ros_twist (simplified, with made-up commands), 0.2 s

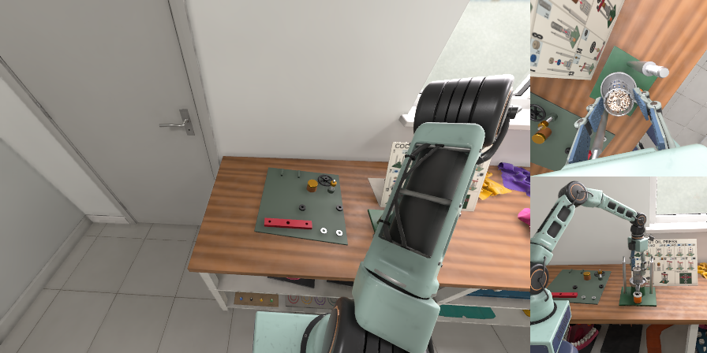R 473 -380 167, -1 0 -100, -74 -67 0, 65. Base. Camera 1 139 738, 70 4 -71, 6 -100 0

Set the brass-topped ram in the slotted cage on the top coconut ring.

twist: {linear: {x: 0.000, y: 0.000, z: 0.010}, angular: {x: 0.00, y: 0.00, z: 0.00}}
gripper: {position: 0.065}
cmd_vel: {linear: {x: 0.000, y: 0.000}, angular: {z: 0.00}}
